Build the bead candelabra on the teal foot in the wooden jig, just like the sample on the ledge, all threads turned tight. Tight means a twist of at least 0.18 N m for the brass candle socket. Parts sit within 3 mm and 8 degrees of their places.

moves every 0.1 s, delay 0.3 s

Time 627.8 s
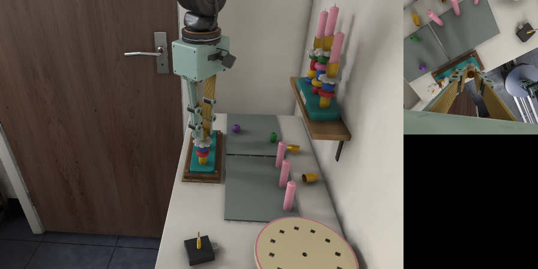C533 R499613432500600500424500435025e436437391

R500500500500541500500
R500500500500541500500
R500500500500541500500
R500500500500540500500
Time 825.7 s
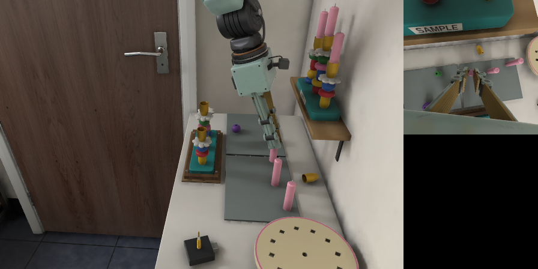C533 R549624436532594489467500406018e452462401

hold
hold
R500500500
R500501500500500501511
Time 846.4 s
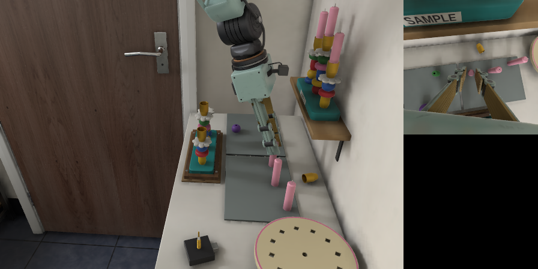C533 R549628436532594488467500406030e453464401

R500481500
R501493499
hold
hold
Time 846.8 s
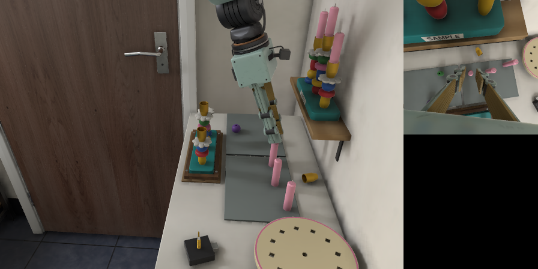C533 R549617436532594489467500406036e449457399

hold
hold
hold
R500515501
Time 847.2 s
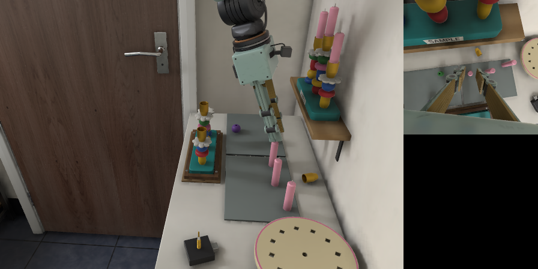C533 R549616436532594489467500406036e449456399

R500529501
R500533500
R499522499
R500510500
hold
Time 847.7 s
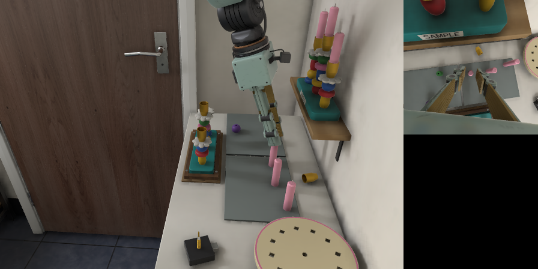C533 R549624436532594488467499406036e452462401

hold
R499499500500500500478
hold
R500500500
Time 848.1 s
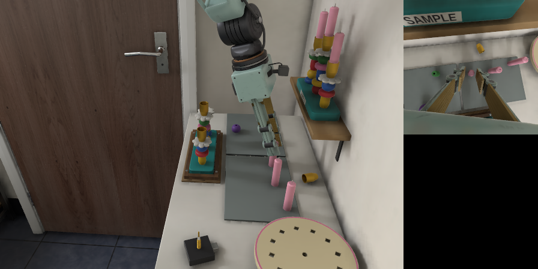C533 R549628436532594488467500406036e453464401

hold
hold
hold
R500501500500500500493
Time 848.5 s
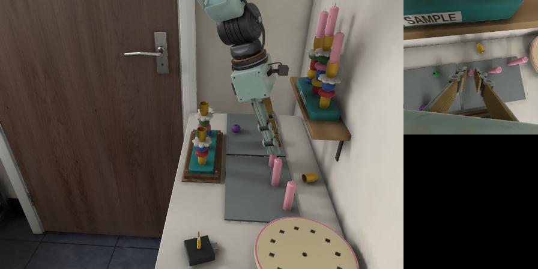C533 R549628436532594488467500406019e453464401

R500501500500500500504
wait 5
R500491500
R500484500
R499490500
R500504500
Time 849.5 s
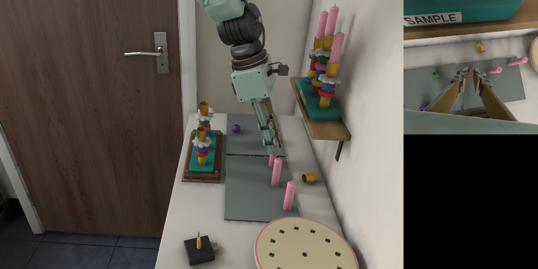C533 R549626436533594488467500406018e452463401

R501511500500500500500
R501509501
R500506501
hold
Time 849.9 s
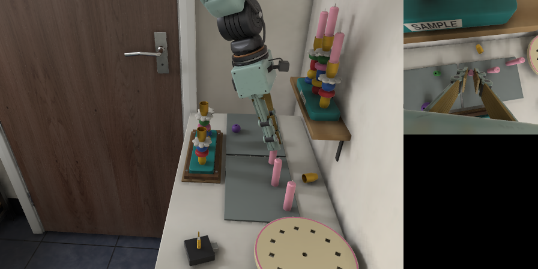C533 R549626436532594488467500406018e452463401

hold
hold
R500501499500500500511
hold
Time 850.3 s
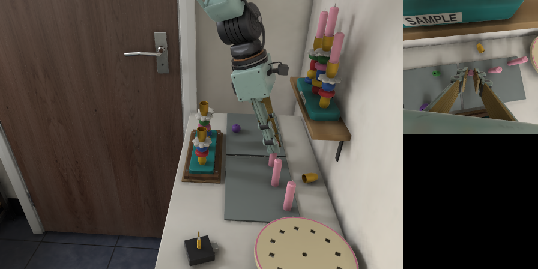C533 R549628436532594489467500406018e452463401

R500500500
hold
hold
hold
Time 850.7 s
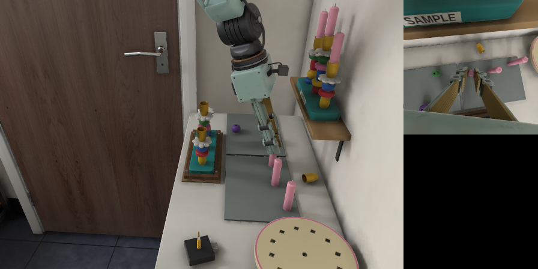C533 R549628436532594489467500406030e453464401

hold
R500483500
R500468500500500500506
R499467500
R500481500
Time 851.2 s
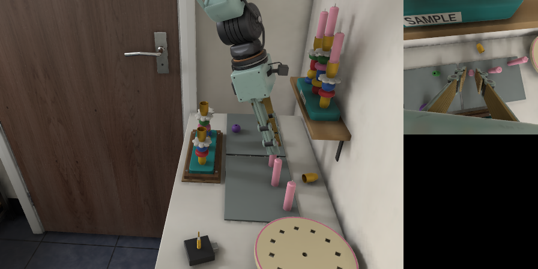C533 R549626436532594489467500406030e452462401

R501494499
R501497499
hold
hold
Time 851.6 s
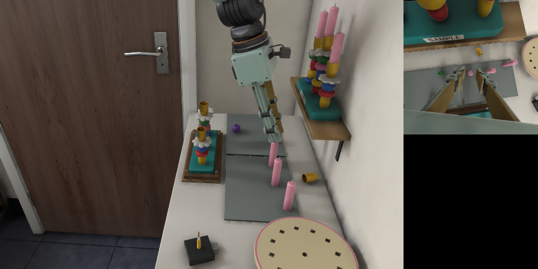C533 R549616436532594489467500406036e449456399

hold
hold
R500515500
R500529500
R500532500
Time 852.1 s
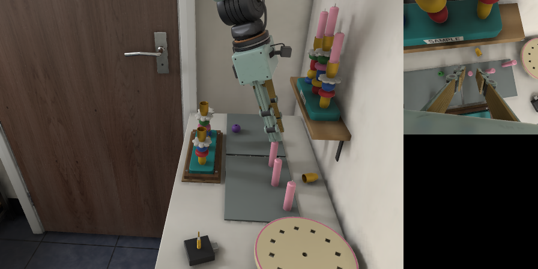C533 R549616436532594489467500406036e449456399

R499522500
R500510501
hold
hold
